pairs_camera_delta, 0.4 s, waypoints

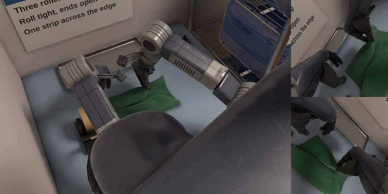R 0 -37 971, 19 79 58, -49 -43 76, 0, tips 10 43 125, 17 51 126, 6 46 63, -10 43 56, -22 42 51. L -137 -19 956, 3 63 78, -9 78 -62, 36, tips 15 -21 124, 24 -73 125, 6 -72 126, -10 -40 66, -21 -39 60. Base. Camera 1643, -3 -62 -78

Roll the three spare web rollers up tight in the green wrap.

R: position x=+0 y=+0 z=-2 rotation rx=-2.7 ry=+1.5 rz=-1.1 thumb thumb_x=+7 thumb_y=+25 thumb_z=-10 index index_x=+5 index_y=-23 index_z=-11 middle middle_x=+0 middle_y=+0 middle_z=+0 ring ring_x=+0 ring_y=+0 ring_z=+0 little little_x=+1 little_y=-1 little_z=+0 | L: position x=+23 y=-4 z=+24 rotation rx=+8.4 ry=+7.3 rz=+6.1 grip=-9 thumb thumb_x=+1 thumb_y=-8 thumb_z=-2 index index_x=+0 index_y=+5 index_z=-1 middle middle_x=+0 middle_y=+5 middle_z=-1 ring ring_x=+0 ring_y=+0 ring_z=+0 little little_x=+0 little_y=+0 little_z=+0 | base forward=+0 left=+0 turn_left=+0.0
